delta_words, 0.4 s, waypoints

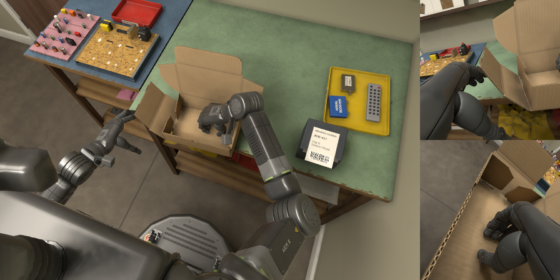R -52 824 423, 0 100 0, -93 0 37, 24, tips 16 26 124, 21 63 125, 4 66 125, -13 68 122, -28 70 109. L -286 772 400, 51 80 31, -3 38 -93, 96, tips 15 12 123, 21 -109 123, 4 -106 125, -12 -107 122, -28 -104 102. Base. Camera 1621, -7 90 43, 100 7 0

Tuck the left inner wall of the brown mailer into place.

R down 13 near 2 tipleft 1 close 4t499504500i500501500m500500500r500500500l500500500 L right 78 up 11 away 8 tipaway 4 ccw 6 tipleft 11t500501500i500502501m500500500r500500500l500500500 B500500500
